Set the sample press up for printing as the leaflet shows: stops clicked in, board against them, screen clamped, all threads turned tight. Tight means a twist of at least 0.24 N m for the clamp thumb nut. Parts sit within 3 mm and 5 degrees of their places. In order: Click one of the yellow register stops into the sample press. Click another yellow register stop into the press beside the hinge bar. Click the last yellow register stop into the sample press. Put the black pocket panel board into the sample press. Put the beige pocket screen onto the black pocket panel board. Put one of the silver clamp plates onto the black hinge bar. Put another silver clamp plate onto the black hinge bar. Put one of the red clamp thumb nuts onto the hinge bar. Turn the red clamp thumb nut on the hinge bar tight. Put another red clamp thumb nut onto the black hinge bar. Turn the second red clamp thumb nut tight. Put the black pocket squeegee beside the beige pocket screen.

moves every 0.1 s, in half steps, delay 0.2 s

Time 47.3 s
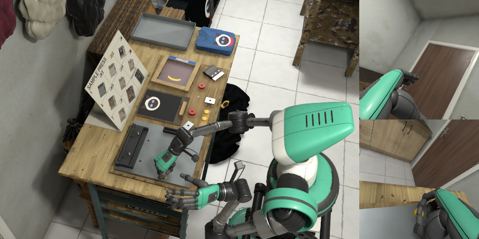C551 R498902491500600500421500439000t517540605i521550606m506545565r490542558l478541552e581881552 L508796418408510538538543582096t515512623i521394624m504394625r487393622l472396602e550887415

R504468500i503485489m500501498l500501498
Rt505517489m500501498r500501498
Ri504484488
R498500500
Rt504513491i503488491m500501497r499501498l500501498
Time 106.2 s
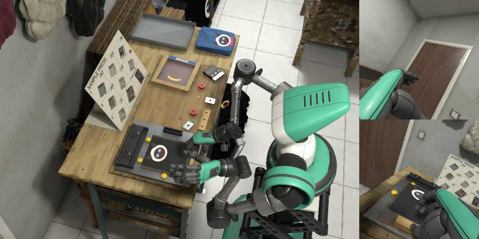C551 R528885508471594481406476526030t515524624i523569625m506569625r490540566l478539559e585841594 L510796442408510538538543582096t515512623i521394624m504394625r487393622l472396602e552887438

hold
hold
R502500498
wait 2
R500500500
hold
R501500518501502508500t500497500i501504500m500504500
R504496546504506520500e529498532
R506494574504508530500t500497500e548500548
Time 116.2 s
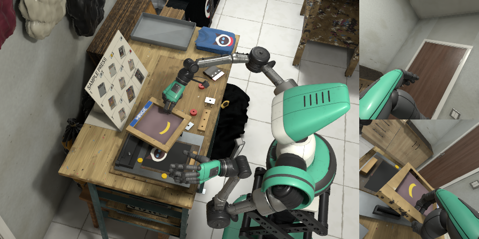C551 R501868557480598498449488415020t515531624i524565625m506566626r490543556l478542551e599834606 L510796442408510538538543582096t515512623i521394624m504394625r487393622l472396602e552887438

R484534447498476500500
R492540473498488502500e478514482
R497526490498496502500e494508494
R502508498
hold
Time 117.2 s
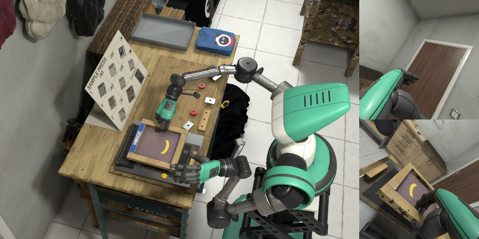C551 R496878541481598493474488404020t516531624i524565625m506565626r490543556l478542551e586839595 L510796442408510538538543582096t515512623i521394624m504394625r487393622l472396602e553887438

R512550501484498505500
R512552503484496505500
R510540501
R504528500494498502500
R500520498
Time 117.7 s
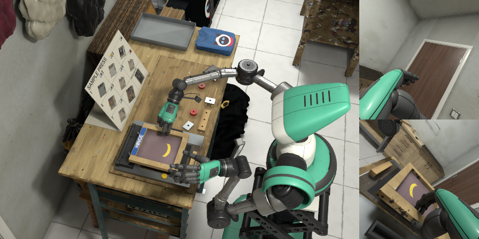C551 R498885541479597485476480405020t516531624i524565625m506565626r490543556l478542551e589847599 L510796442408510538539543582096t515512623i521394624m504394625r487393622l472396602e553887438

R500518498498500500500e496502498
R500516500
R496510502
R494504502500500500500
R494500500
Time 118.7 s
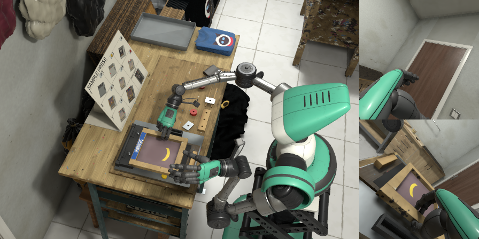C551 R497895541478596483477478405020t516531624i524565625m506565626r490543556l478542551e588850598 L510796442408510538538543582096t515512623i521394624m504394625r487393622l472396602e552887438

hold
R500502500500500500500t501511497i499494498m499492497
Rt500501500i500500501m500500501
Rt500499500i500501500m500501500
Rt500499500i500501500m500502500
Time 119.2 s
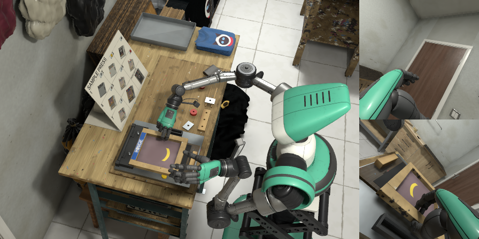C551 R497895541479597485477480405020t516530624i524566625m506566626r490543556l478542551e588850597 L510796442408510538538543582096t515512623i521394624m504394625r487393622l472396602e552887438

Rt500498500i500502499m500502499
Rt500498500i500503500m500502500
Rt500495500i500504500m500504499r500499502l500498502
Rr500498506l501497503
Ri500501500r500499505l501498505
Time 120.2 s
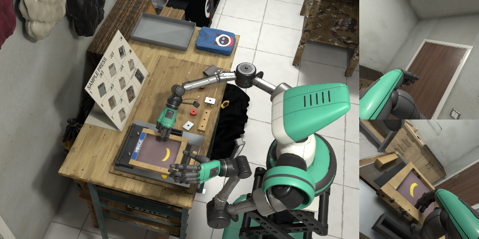C551 R497895541479596485477480405033t515524624i524571625m506572625r490541562l478539557e588850597 L510796442408510538538543582096t515512623i521394624m504394625r487393622l472396602e552887438

R502490500r500500502l500500502
R502474500
R500460500r500499501l501500501
R500452500r500499501
R500452500
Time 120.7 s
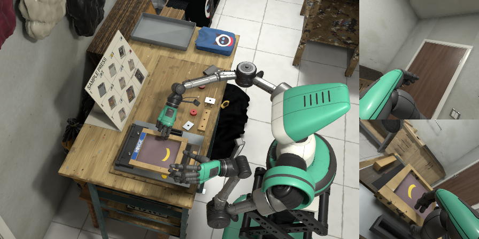C551 R497891541479596485477480405034t515522625i524571625m506571625r490541565l478539559e588849598 L510796442408510538538543582096t515512623i521394624m504394625r487393622l472396602e552887438

R500456500
R500470500
R500484500
hold
hold
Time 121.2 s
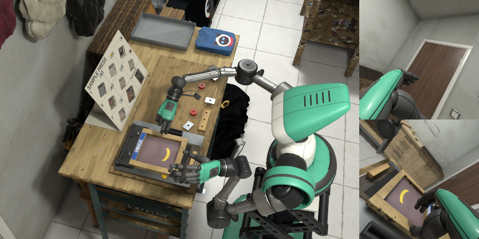C551 R497881541479596485477480405034t515522625i524571625m506571625r490540566l479539560e588845597 L510796442408510538538543582096t515512623i521394624m504394625r487393622l472396602e552887438

hold
Rt500497500i499505501m500496498
Rt500487501i497517502m499484487
Rt500475500i495524501m499475469
Rt500473499i494524499m500478461
Rt500478497i494518496m501490469
Ri496510497m501498481
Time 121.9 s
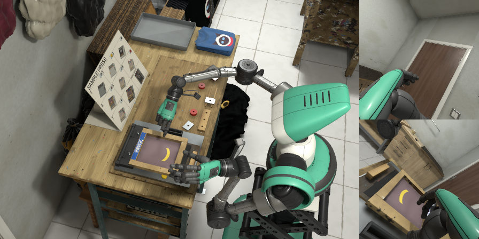C551 R497881541479596485477480405051t515504626i520592627m505549602r490540566l479539560e588845597 L510796442408510538538543582096t515512623i521394624m504394625r487393622l472396602e552887438

hold
Rm500500496
Rm500500498
hold
R500494500
R500476500e502484500
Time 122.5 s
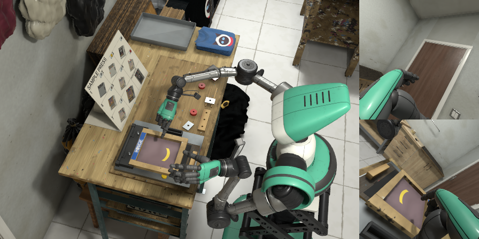C551 R497881541479596485477480405072t515487623i515606624m506544574r490540566l479539560e588845597 L510796442408510538538543582096t515512623i521394624m504394625r487393622l472396602e552887438

R500464500e500478498
R502476500
R502494500
R500500500
hold
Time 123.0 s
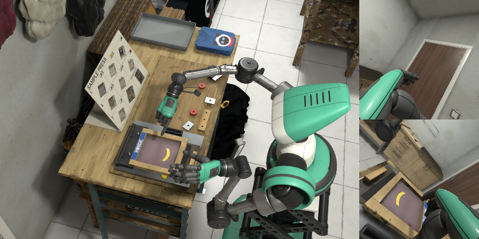C551 R497876541479596484477480405072t515487623i515606624m506544574r490540566l479539560e588842597 L510796442408510538538543582096t515512623i521394624m504394625r487393622l472396602e553887438

hold
B502503500
B507511500
B514522500
B520533501
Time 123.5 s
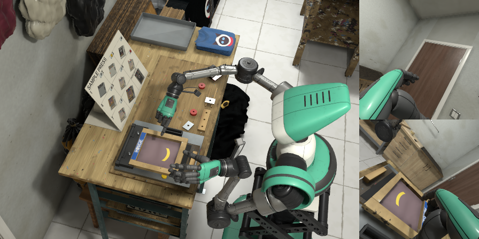C551 R497876541479596484477479405072t515487623i515606624m506544574r490540566l479539560e588842597 L510796442408510538538543581096t515512623i521394624m504394625r487393622l472396602e552887437

B526542501
B530548501
B533552500
B534553500
B533552501
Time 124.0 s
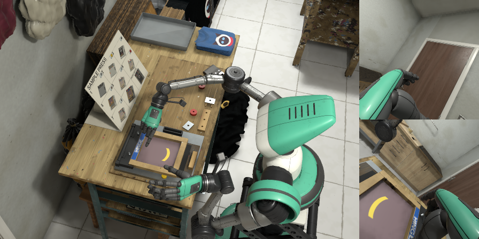C551 R480876525479596484477480405072t515487623i515606624m506544574r490540566l479539560e572842582 L494796426408510538538543582096t515512623i521394624m504394625r487393622l472396602e537887422

B529547501
B525540500
B519531500
B512520501
hold
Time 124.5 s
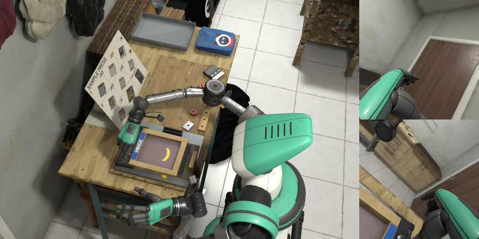C551 R457876504479597485477480405072t515487623i515606624m506544574r490540566l479539560e549842561 L470797405408510538538543582096t515512623i521394624m504394625r487393622l472396602e514887402

hold
hold
hold
hold
hold
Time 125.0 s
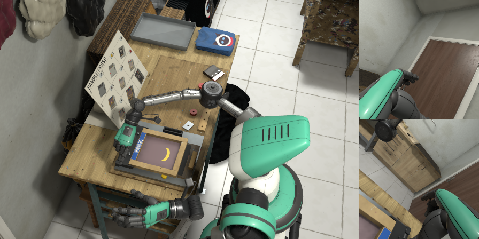C551 R454876501479596484477479405072t515487623i515606624m506544574r490540566l479539560e545842557 L468796402408510538538544582096t515512623i521394624m504394625r487393622l472396602e510887397

hold
hold
hold
hold
hold
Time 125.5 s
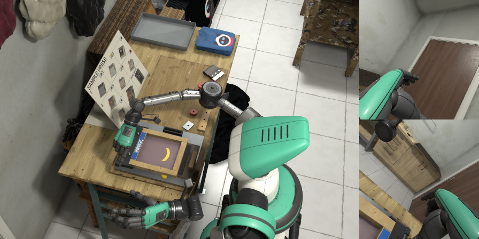C551 R454876500479596484477480405072t515487623i515606624m506544574r490540566l479539560e545842557 L467796402408510538538543582096t515512623i521394624m504394625r487393622l472396602e510887397

hold
hold
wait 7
R504500504500500502500t500503501i500497501
R524502520505502512500t500511502i500488502
R545502541510506523500t500516501i500483498
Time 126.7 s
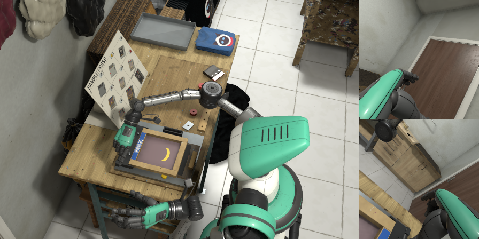C551 R454876500479596484477480405072t515487623i515606624m506544574r490540566l479539560e545842557 L467796401408510538538543582096t515512623i521394624m504394625r487393622l472396602e510887397

R561502555513506531500t500514498i500486495
R569502563513506533500t500510493i500489488
R574504568515506531500t500510487i500489485e613502561
R578506572516506527500t501510485i500496492e620500551
R578506574516506519500t500505491i500497494e615502537
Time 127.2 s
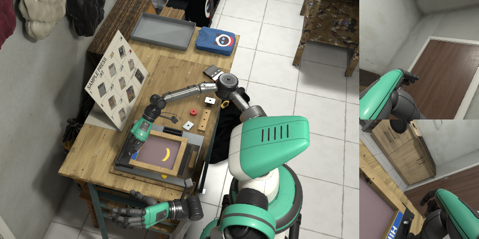C551 R467877514455589496476484404041t515507620i515583616m506544574r490540566l479539560e563843572 L467796402408510538538543582096t515512623i521394624m504394625r487393622l472396602e510887397

R578506576515506513500t500501498i500501500
R576506578517504507500t500504500i501495498m500500499r500500499l500500499
R576508578516504501500t500502498i500499499m500500501r499500500l500499500
R576508578516504497500t500504499i500496499m500500499r500500499l500500499
R574508578516504495500t500499498i500501500m500500501r500500501l500500501
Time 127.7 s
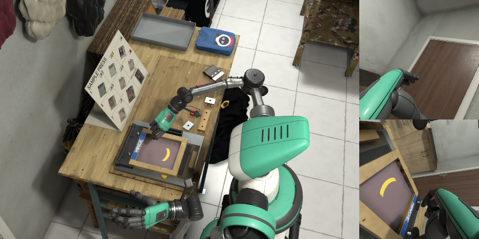C551 R487878535443581512473495404029t516516609i516577608m506544574r490540566l479539559e594844581 L467796402408510538538543582096t515512623i521394624m504394625r487393622l472396602e510887397

R574508578515506493500
R574510578515506491500t500499499
R574512578515504489500
R575512580515504487500e561508481
R573510580511504483500l500500499
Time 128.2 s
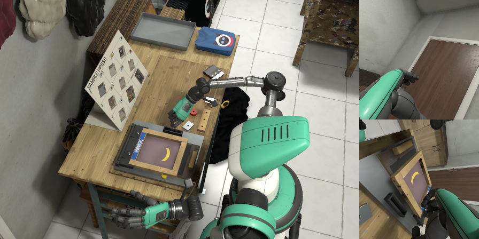C551 R507881556447581526468510406029t516516607i516577608m506543575r490540566l479539560e618845579 L467796401408510538538543582096t515512623i521394624m504394625r487393622l472396602e510887397

R573510580504504478500
R573512582498502472500
R571512585493502468500
R569512583485502467500
R566512579479500466500
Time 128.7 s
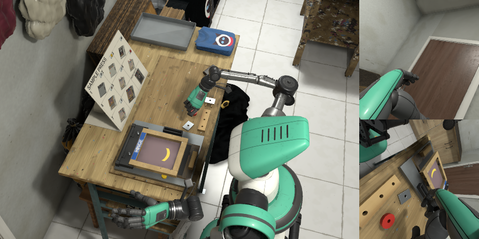C551 R528884577462587531469520407028t516517607i516577608m506543575r490540566l478539559e631846574 L467796401408510538538543582096t515512623i521394624m504394625r487393622l472396602e510887397

R560512573475500468500
R556510570474500470500
R553514566474500470500
R547520560474500472500
R533532541480498480500
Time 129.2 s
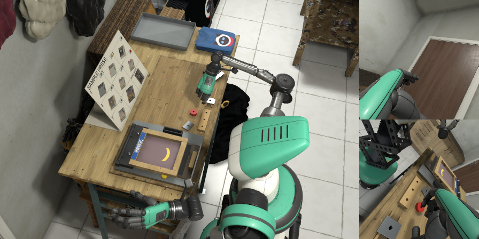C551 R544887594485598515473510404028t516517607i516577608m506543575r490540566l478539559e627845575 L467796401408510538538543582096t515512623i521394624m504394625r487393622l472396602e510887397

R518540523489498489500
R507528509496500494500
hold
hold
hold
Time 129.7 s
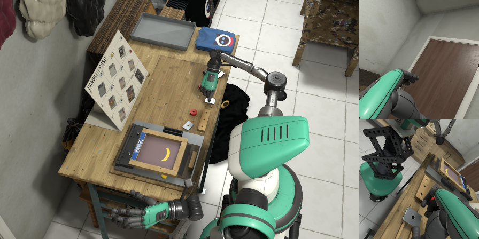C551 R552895604500600500474500403028t516517607i516577608m506543575r490540566l478539559e620845578 L467796402408510538538543582096t515512623i521394624m504394625r487393622l472396602e510887397

hold
hold
hold
R498500498
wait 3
R500524500
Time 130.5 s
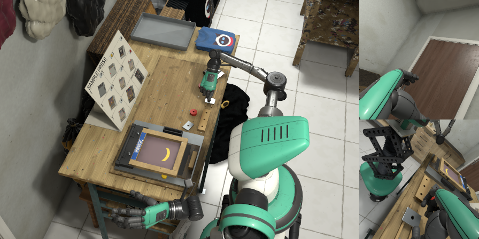C551 R552895603500600500474500403028t516517607i516577608m506543575r490540566l478539559e619845578 L467796401408510538538543582096t515512623i521394624m504394625r487393622l472396602e510887397

R498546498500498500500
R498548498
R500534498t501504500i500497500
R500518500t501506500i501495500
R500508500i501495500
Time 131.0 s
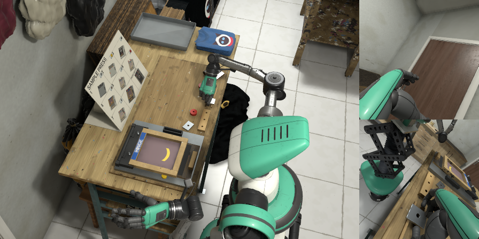C551 R551903603500600500475500403028t516517607i516577608m506543575r490540566l478539559e618845579 L467796402408510538538543582096t515512623i521394624m504394625r487393622l472396602e510887397

Ri501495500
Ri500499500
Rt500499500
Rt500499499i500498499m500500499r500500499
Rt500501499i501495498m500500497r500500497l501500498
Rt500504498i501493497
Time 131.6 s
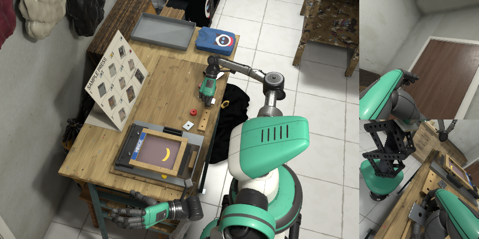C551 R551905603500600500475500403021t517522607i517572608m506543575r490540566l478539559e618845579 L467796401408510538538543582096t515512623i521394624m504394625r487393622l472396602e510887397

Ri501495498m500500497r500500497l501501497
Rt501506499i501494499m500500497r500500497
Rm500500497r500500497l500500498
Ri501493499m500500497r500500497l500500498
R502498500m500500497r500500497l500500498
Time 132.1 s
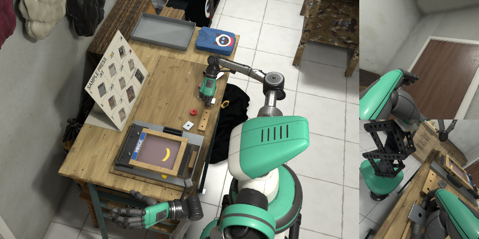C551 R551905603500600500475500403019t517523606i517569607m506544571r490540562l479540556e618845579 L467796402408510538538543582096t515512623i521394624m504394625r487393622l472396602e510887397

hold
Rm500500497r500501497l500501498
hold
Rm500500497l500501498
hold
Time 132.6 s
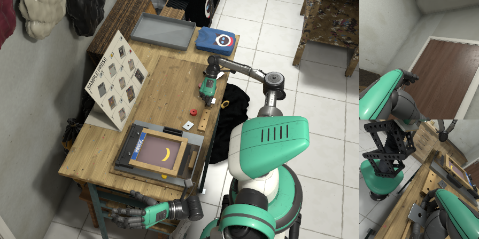C551 R551905603500600500475500403018t517523607i517569608m506544566r490540558l479540553e618845579 L467796402408510538538543582096t515512623i521394624m504394625r487393622l472396602e510887397

R502492498m500501498r499501499l500501499
R502482498
R498470498502500500500
R493464493504500502500i501493497r500502499
R480464478511500509500
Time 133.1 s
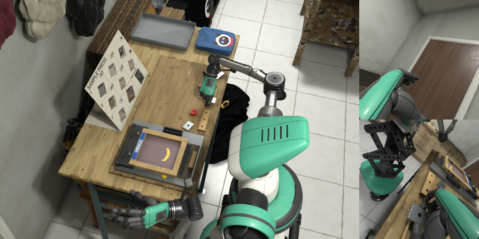C551 R552904603500600500475500403019t517523607i517569608m506545563r490541556l478542551e619845578 L467796402408510538538543582096t515512623i521394624m504394625r487393622l472396602e510887397

R460470457520500519500e533502491
R447474442526500524500e539506487
R441476435528500526500
R436478431528500528500
R432478427524498530500
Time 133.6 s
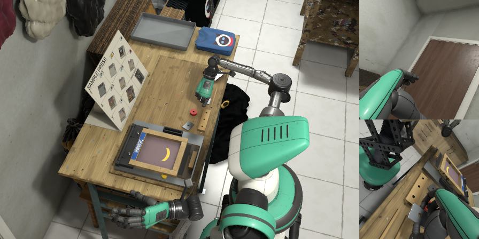C551 R544896595489598514474510404019t517523607i517569608m506545563r490543556l478542551e625845576 L467796402408510538538543582096t515512623i521394624m504394625r487393622l472396602e510887397

R428478424517498533500
R423476420511496531500
R421476420504496528500
R422478422498496522500
R420480422493496517500
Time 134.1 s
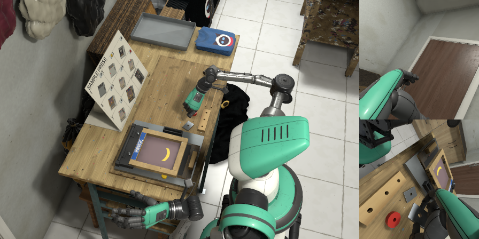C551 R522889575462587532470522407019t518523607i517569608m506545563r490543556l478542551e627845575 L467796401408510538538543582096t515512623i521394624m504394625r487393622l472396602e510887397

R420478422489494513500
R420478424487494509500
R418480424485496507500
R418482424484496505500
R418482424486496503500e406492503
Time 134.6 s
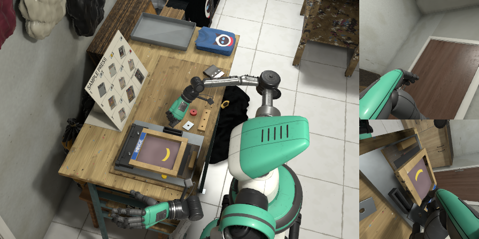C551 R501883554451584524472511405019t518523607i517569608m506545563r490543556l478542551e612845580 L467796402408510538538543582096t515512623i521394624m504394625r487393622l472396602e510887397

R418482424486496495500e393486494
R416480424485498487500e384486485
R414482423486498479500t499505498e373486472
R412484425488500473500e366486457
R416484428489500467500e367484440
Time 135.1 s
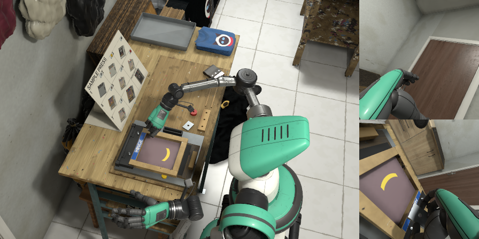C551 R479879534455589511475499403019t518523607i517569608m506545563r490543556l478542551e585843580 L467796402408510538538543582096t515512623i521394624m504394625r487393622l472396602e510887397

R422484434491500465500e374480426
R429486439493500464500e385480413
R433492443495502462500
R446506452495502468500
R465528467498502480500
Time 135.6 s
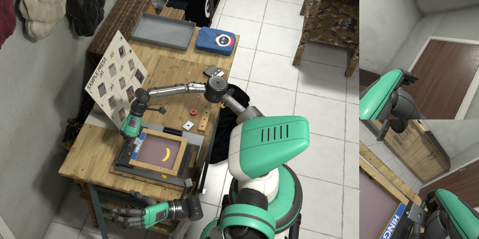C551 R460876517483598502475498403019t517523607i517569608m506545563r490543556l478542551e551838562 L467796402408510538538543582096t515512623i521394624m504394625r487393622l472396602e510887397

R483532485499500492500
R496516496500500498500
hold
hold
hold
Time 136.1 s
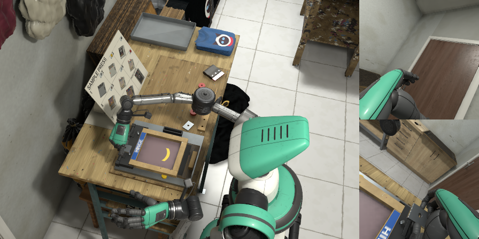C551 R453881509500600499474500403019t517523607i517569608m506545563r490543556l478542551e537840546 L467796402408510538538543582096t515512623i521394624m504394625r487393622l472396602e510887397

R508520505502502500500
R519540511
R523544512500504500500
R517532511
R508522505e511502513
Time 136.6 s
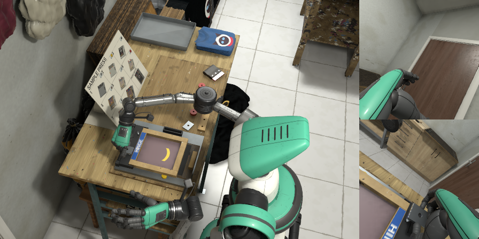C551 R455886510500600501473501404019t517523607i517569608m506545563r490543556l478542551e539841549 L467796401408510538538543582096t515512623i521394624m504394625r487393622l472396602e511887397

R502512500
R500508498
R502508500
R502510500
R500512500
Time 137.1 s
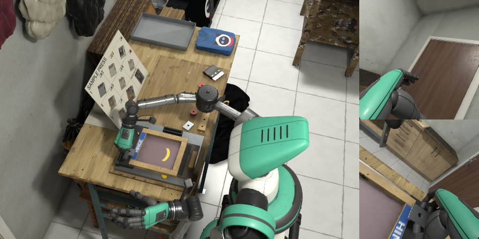C551 R456891511500600500472500404019t517523607i517569608m506545563r490543556l478542551e541843553 L467796401408510538538543582096t515512623i521394624m504394625r487393622l472396602e510887397

hold
R500502500
hold
R502498500
hold
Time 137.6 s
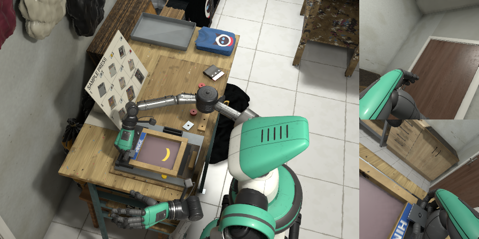C551 R456893511500600500472500404019t517523607i517569608m506545563r490543556l478542551e541844553 L467796401408510538538543582096t515512623i521394624m504394625r487393622l472396602e510887397

R502502500
R500508500
R500510500
R500510500t500504498i500495498
R502506500t500501499i500498499
Rt500499500i500501500
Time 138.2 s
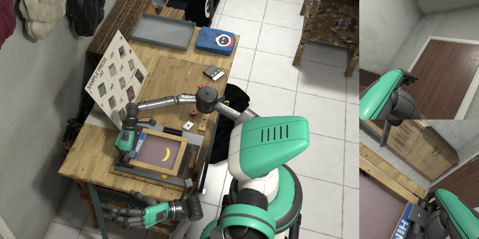C551 R457895511500600500472500404019t517523607i517569608m506545563r490543556l478542551e541845553 L467796401408510538538543582096t515512623i521394624m504394625r487393622l472396602e510887397

Rt500498500
R500500500t499498500i500501500
Rt499497500i500502500
Rt498495500i499506500m500500502r500499501l500499501
Rt500497500m500499506r500499502l500500503
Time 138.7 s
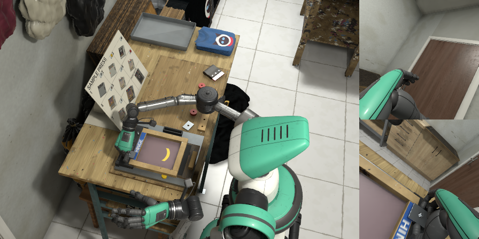C551 R457896512500600500472500404022t516521607i517571608m506545563r490543556l478542551e541846553 L467796401408510538538543582096t515512623i521394624m504394625r487393622l472396602e510887397

Ri500503500r500498506l500499504
Rm500500506r500499504l501497504
Rm500500506r500497504l501498505
Rr500498503
Rt500501500m500500503r500499503
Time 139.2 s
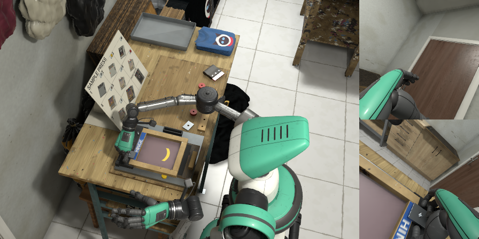C551 R457896512500600500472500404028t516517607i516576608m506544568r490541560l478541554e541846553 L467796401408510538538543582096t515512623i521394624m504394625r487393622l472396602e510887397

Rl500500502
R500496500r500500502
R500476500r500501501
R504456502502498500500t500498500i499501499r500501501
R519452513502492500500r500501501
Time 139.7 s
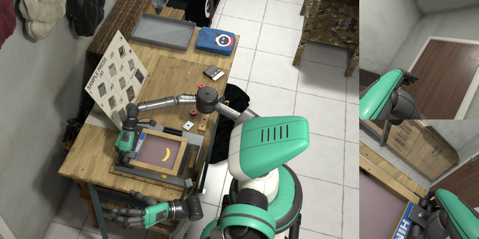C551 R457895512500600500472500404027t516518607i517576608m506544574r490539565l478539560e541846553 L467796401408510538538543582096t515512623i521394624m504394625r487393622l472396602e510887397

R536460527500484500500
R558476544500474500500
R575490556500466498500e544496545
R583498564500462498500e550498546
R583500564498460498500e550502542
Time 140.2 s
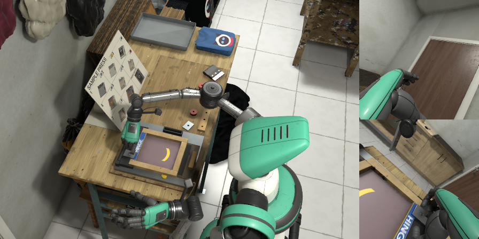C551 R466886518499600501486501401029t516516607i516577607m506544574r490540566l478539560e545842558 L467796401408510538538543582096t515512623i521394624m504394625r487393622l472396602e510887397

R583502562500460496500e547504536
R583504562500462496500e547506534
R583504562500462496500e551504532
R585508563500460496500e548504528
R585510563500460496500e550504526
